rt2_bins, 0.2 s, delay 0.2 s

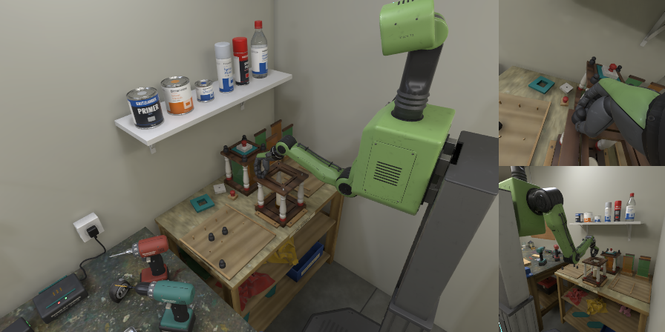R 596 -170 223, 9 22 -97, 93 -37 0, 16, tips 11 31 124, 24 62 126, 6 61 124, -10 43 56. Base. Camera -51 728 1067, 50 -64 -58, -81 -59 -5

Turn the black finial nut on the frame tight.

0 128 128 128 128 128 128 220 119 107 136 130 141 133 128 137 132 128 128 128 128 128 128
